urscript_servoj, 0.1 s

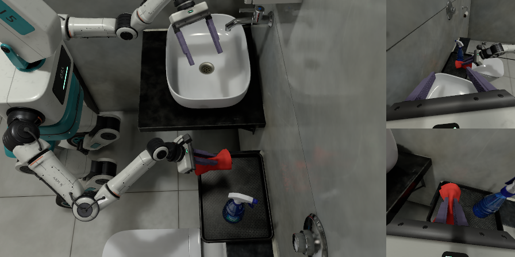R joints 49 41 -43 96 -144 66 31, 675 -251 761, 75 9 -66, 13 -99 0, 15. L joints 85 -1 -6 56 50 -101 148, 655 20 1047, 35 -71 -62, -90 -44 0, 100. Torso joints 172. Camera 601 -725 1912, 0 47 -88, 100 -3 -2
servoj([0.8533, 0.7186, -0.7437, 1.6728, -2.5081, 1.1439, 0.5438]) # right
rq_move(224) # right
servoj([1.4820, -0.0261, -0.1000, 0.9721, 0.8680, -1.7579, 2.5751]) # left
rq_move(57) # left
set_torso([0.172])

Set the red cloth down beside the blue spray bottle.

servoj([0.8671, 0.6127, -0.7709, 1.4568, -2.6040, 1.0371, 0.5503]) # right
rq_move(238) # right
servoj([1.4821, -0.0262, -0.0993, 0.9712, 0.8689, -1.7579, 2.5743]) # left
